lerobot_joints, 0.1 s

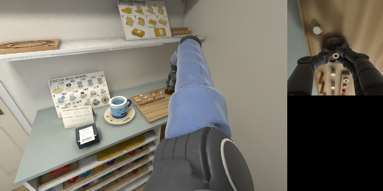R joints -46 112 -30 45 -14 63 -50, 428 -1181 50, 7 9 -99, -84 54 -1, 8, tips 0 -18 177, 15 11 178, -15 15 178. Torso joints 725. Base. Head -60 32. Camera 99 -90 663, 43 -73 -53, -86 -51 0
{"j1.pos": -45.9, "j2.pos": 112.1, "j3.pos": -30.1, "j4.pos": 44.8, "j5.pos": -13.7, "j6.pos": 63.3, "j7.pos": -49.5, "grip.pos": 5, "thumb_x.pos": 0.0, "thumb_y.pos": -17.6, "thumb_z.pos": 176.7, "index_x.pos": 15.2, "index_y.pos": 10.7, "index_z.pos": 178.5, "middle_x.pos": -15.2, "middle_y.pos": 15.0, "middle_z.pos": 178.3, "t1.pos": 725.3, "forward.pos": 0.0, "left.pos": 0.0, "turn_left.pos": 0.0, "pan.pos": -59.6, "tilt.pos": 31.7}

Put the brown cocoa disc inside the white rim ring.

{"j1.pos": -45.6, "j2.pos": 112.2, "j3.pos": -30.3, "j4.pos": 45.0, "j5.pos": -13.7, "j6.pos": 63.2, "j7.pos": -49.6, "grip.pos": 0, "thumb_x.pos": 0.0, "thumb_y.pos": -0.9, "thumb_z.pos": 169.6, "index_x.pos": 15.2, "index_y.pos": 0.5, "index_z.pos": 173.4, "middle_x.pos": -15.2, "middle_y.pos": 1.4, "middle_z.pos": 173.2, "t1.pos": 725.4, "forward.pos": 0.0, "left.pos": 0.0, "turn_left.pos": 0.0, "pan.pos": -59.6, "tilt.pos": 31.7}
